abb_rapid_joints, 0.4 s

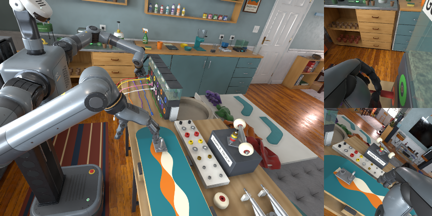R joints -22 85 49 106 -91 82 -173, 440 -420 1176, 0 -1 -100, 100 0 0, 96, tips 17 -13 122, 29 106 123, 6 107 125, -18 107 121. L joints 79 84 -90 87 -112 77 -21, 595 465 978, 56 4 -83, 47 -84 28, 0, tips 13 -39 108, 24 -53 110, 6 -45 64, -14 -42 57. Torso joints 664. Base. Camera 391 -827 1570, 24 79 -56, 97 -21 12
T_ROB_R: MoveAbsJ [-21.7,84.7,49.4,106.5,-90.7,82.1,-172.6], vmax, fine, tool0;
T_ROB_R: g_MoveTo 96.0;
T_ROB_R: Set_thumb [16.9,-12.7,121.9];
T_ROB_R: Set_index [29.1,106.0,123.5];
T_ROB_R: Set_middle [5.6,107.0,124.6];
T_ROB_R: Set_ring [-18.0,106.8,121.1];
T_ROB_L: MoveAbsJ [79.4,84.5,-90.5,87.0,-112.0,76.7,-21.3], vmax, fine, tool0;
T_ROB_L: g_MoveTo 0.0;
T_ROB_L: Set_thumb [13.1,-38.6,107.7];
T_ROB_L: Set_index [24.5,-53.3,109.7];
T_ROB_L: Set_middle [5.6,-44.6,63.6];
T_ROB_L: Set_ring [-13.5,-42.5,56.8];
Set_torso [664.5];
Set_base [0.0,0.0,0.0];

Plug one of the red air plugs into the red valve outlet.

T_ROB_R: MoveAbsJ [-21.7,84.6,49.2,106.1,-90.6,81.9,-173.0], vmax, fine, tool0;
T_ROB_R: Set_thumb [16.8,-12.7,121.9];
T_ROB_L: MoveAbsJ [79.4,84.4,-90.1,87.5,-112.3,76.4,-21.2], vmax, fine, tool0;
T_ROB_L: g_MoveTo 0.3;
T_ROB_L: Set_thumb [18.9,-50.5,101.0];
T_ROB_L: Set_index [23.4,-39.1,100.7];
T_ROB_L: Set_middle [5.6,-44.6,63.5];
T_ROB_L: Set_ring [-13.5,-42.4,57.3];
Set_base [0.2,0.0,-0.1];
